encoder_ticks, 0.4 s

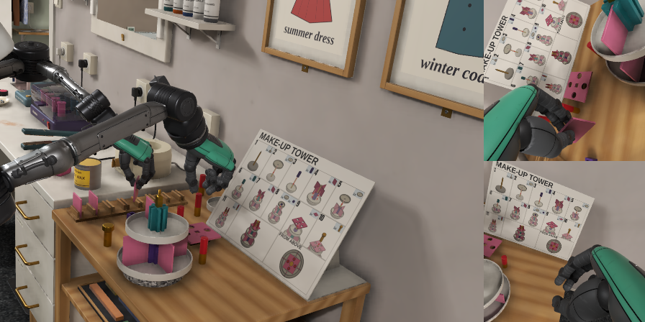R joints 140 79 -109 106 -78 64 -153, 538 -299 1029, -3 30 -95, 99 10 0, 13, tips 15 33 124, 24 61 125, 6 61 125, -10 40 66, -22 39 59. L joints 114 48 -102 123 55 -68 53, 515 92 882, 12 21 -97, -89 46 -2, 0, tips 15 -40 124, 23 -54 125, 6 -53 125, -10 -42 56, -22 -42 51. Torso joints 167. Base. Camera 171 -1254 1432, 40 86 -32, 92 -38 11
3645,2941,805,3251,1159,2781,312,13,15,33,124,24,61,125,6,61,125,-10,40,66,-22,39,59,3348,2591,884,3453,2677,1270,2650,0,15,-40,124,23,-54,125,6,-53,125,-10,-42,56,-22,-42,51,167,0,0,2048

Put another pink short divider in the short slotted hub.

3641,2941,802,3251,1158,2776,311,13,15,33,125,24,61,125,7,61,125,-10,40,66,-22,39,60,3343,2519,925,3363,2770,1377,2458,0,17,-56,117,22,-47,122,5,-45,121,-10,-42,57,-21,-41,52,170,0,0,2048
